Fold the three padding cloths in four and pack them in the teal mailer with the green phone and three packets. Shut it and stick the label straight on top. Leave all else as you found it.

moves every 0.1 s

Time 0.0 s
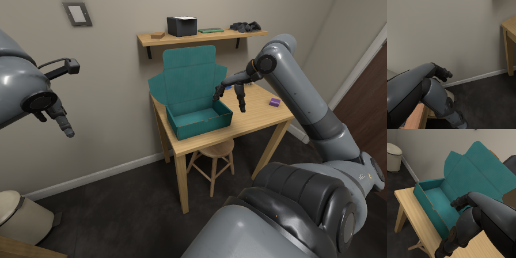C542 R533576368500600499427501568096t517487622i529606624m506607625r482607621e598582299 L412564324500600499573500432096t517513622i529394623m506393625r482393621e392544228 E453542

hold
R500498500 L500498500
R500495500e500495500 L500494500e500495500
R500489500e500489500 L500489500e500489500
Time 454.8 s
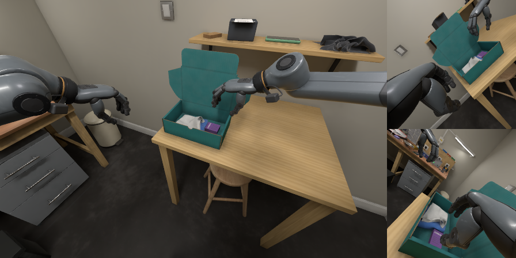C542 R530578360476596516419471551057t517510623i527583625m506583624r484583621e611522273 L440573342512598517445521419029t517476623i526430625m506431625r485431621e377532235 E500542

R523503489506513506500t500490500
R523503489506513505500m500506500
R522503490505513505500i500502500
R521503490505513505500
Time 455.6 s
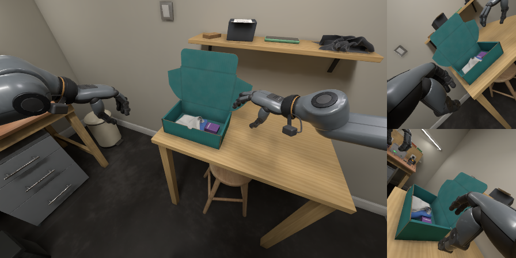C542 R547580353473587541448451570073t517502623i528591625m506591624r483591621e623530249 L440573342512598517445521419029t517476623i526430625m506431625r485431621e376532236 E500542

R509502497502506503500
R509502496502506502500
R510501495503506502500 L500500500
R512502494504508503500
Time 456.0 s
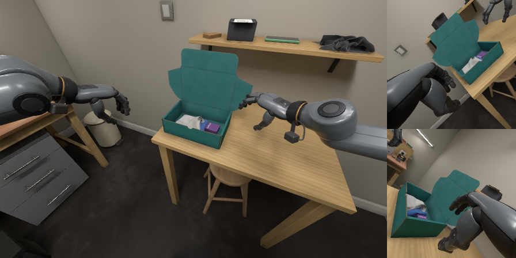C542 R551580351475585547457447573073t517502623i528591625m506591624r483591621e624532243 L440573342512598517445521419029t517476623i526430625m506431625r485431621e376532236 E500542

R514504494504508504500
R511503495503506504500
R506501498
hold
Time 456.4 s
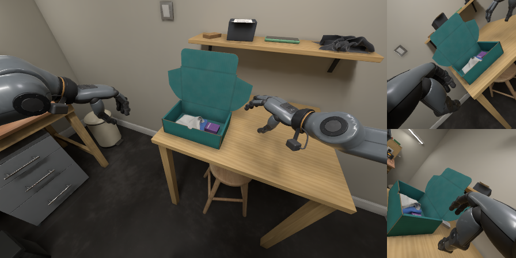C542 R555581350475582552465442574073t517502623i528591625m506591624r483591621e625532238 L439573342512598517445521419029t517476623i526430625m506431625r485431621e376532236 E500542

hold
hold
R500499500 L500499500
R500496499e500496500 L500496500e500496500
R500492499e500491500 L500491500e500491500
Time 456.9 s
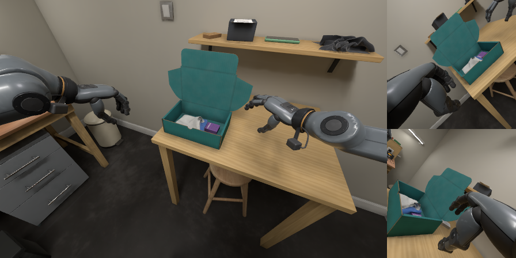C542 R555581350475582551465443574073t517502623i528591625m506591624r483591621e625532238 L439573342512598517445521419029t517476623i526430625m506431625r485431621e376532236 E500542

R500487500e500487500 L500487499e500487500
R500483500e500483501 L500484499e500483500
R500480500e500479500 L500480500e500479500
R500476500e500478499 L500476500e500478500
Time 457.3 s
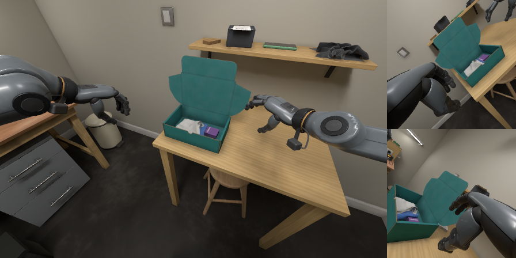C542 R555581350475582551465443574073t517502623i528591625m506591624r483591621e625532238 L440573342512598517445521419029t517476623i526430625m506431625r485431621e376532236 E500542

R499473500e500479498 L500473500e500478500
R499476499e500479499 L500475500e500479500
R500478500e500479500 L500478500e500479500
R500479500e500479500 L500479500e500479500
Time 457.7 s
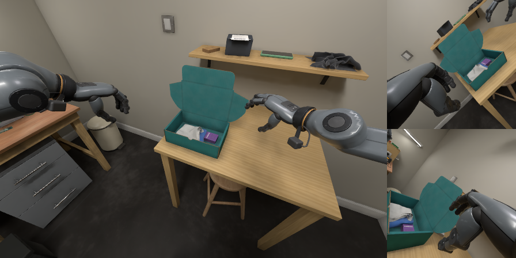C542 R555579350475582551465443574073t517502623i528591625m506591624r483591621e625532238 L439571342512598517445521419029t517476623i526430625m506431625r485431621e376532236 E500542

R500479500e500479500 L500479500e500479500
R500478500e500479500 L500479500e500479500
R500479500e500479501 L500480500e500479500
R500480500e500479501 L500479500e500479500
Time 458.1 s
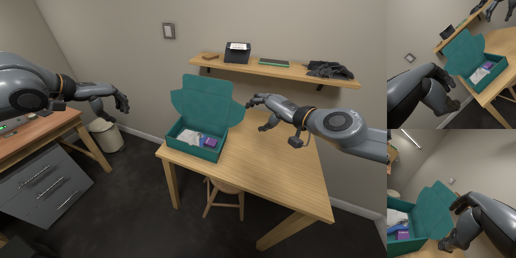C542 R555579350475582551465443574073t517502623i528591625m506591624r483591621e625532237 L439572342512598517445521419029t517476623i526430625m506431625r485431621e376532236 E500542

R500478500e500479500 L500478500e500479500
R500479500e500479500 L500479500e500479500
R500479500e500479500 L500479499e500479500
R500480500e500479501 L500480499e500479500
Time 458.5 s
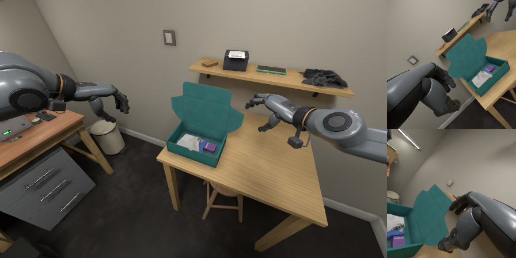C542 R555579350475582551465443574073t517502623i528591625m506591624r483591621e625531238 L439571342512598517445521419029t517476623i526430625m506431625r485431621e376530236 E500542

R500479500e500478500 L500479500e500478500
R500478500e500478500 L500478500e500478500
R500478499e500478500 L500478500e500478500
R500477499e500478500 L500477500e500478500
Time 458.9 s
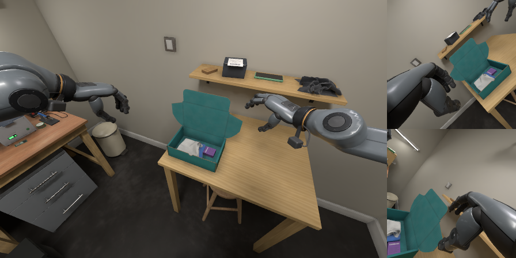C542 R555579350475582551465443574073t517502623i528591625m506591624r483591621e625532237 L439572342512598517445521419029t517476623i526430625m506431625r485431621e376532236 E500542

R500478500e500477501 L500478500e500478500
R500478500e500477501 L500478500e500477500
R500477500e500477500 L500478500e500477500
R500477500e500477500 L500477500e500477500
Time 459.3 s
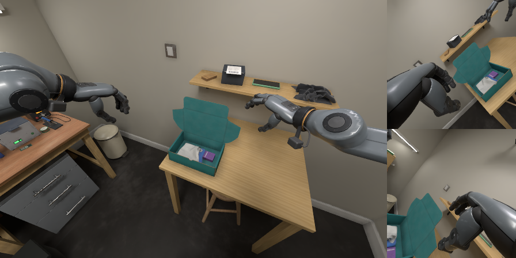C542 R555579350475582551465443574073t517502623i528591625m506591624r483591621e625532237 L439572342512598517445521419029t517476623i526430625m506431625r485431621e376532236 E500542

R500478500e500477500 L500477500e500477500
R500478500e500478501 L500478500e500478500
R500480500e500478501 L500480500e500478500
R499483500e500478502 L500483500e500478500
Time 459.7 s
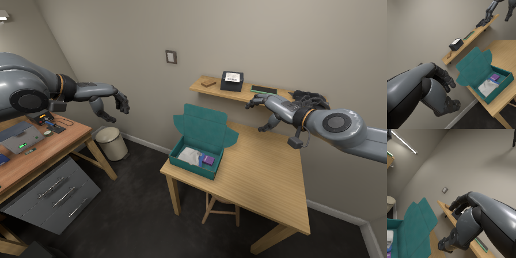C542 R555580350475582551465443574073t517502623i528591625m506591624r483591621e625532238 L439572342512598517445521419029t517476623i526430625m506431625r485431621e376532236 E500542

R499488500e500483502 L500488500e500483500
R500493500e500490501 L500492500e500491500
R501496500 Le500497500
hold
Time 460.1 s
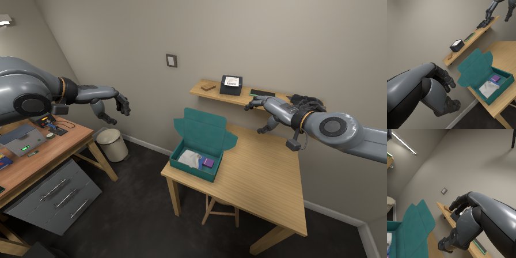C542 R555581350475582551464443574073t517502623i528591625m506591624r483591621e625532238 L439573342512598517445521419029t517476623i526430625m506431625r485431621e376532236 E500542

hold
hold
B500500497
B500500486
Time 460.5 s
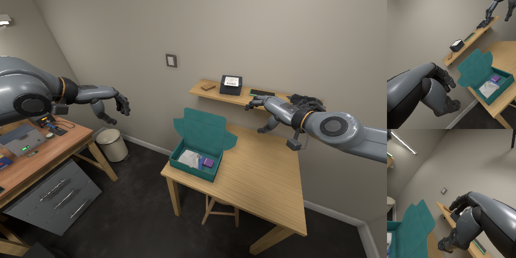C542 R555581350475582551465443574073t517502623i528591625m506591624r483591621e625532239 L439573342512598517445521419029t517476623i526430625m506431625r485431621e376532235 E500542

B500500470
L502499500 B500500454
R503500499 B500500442
L503499500 B500500434
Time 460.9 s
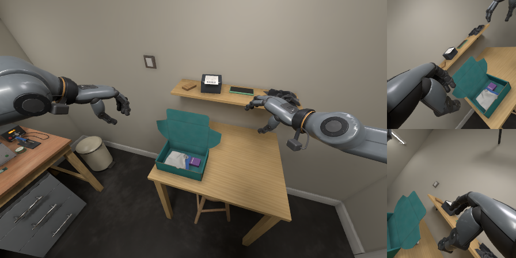C542 R555581349475582551465443574073t517502623i528591625m506591624r483591621e624532241 L440573342512598517445521419029t517476623i526430625m506431625r485431621e376532233 E500542

L502499500 B500500430
B500500430
B500500434
B500500442
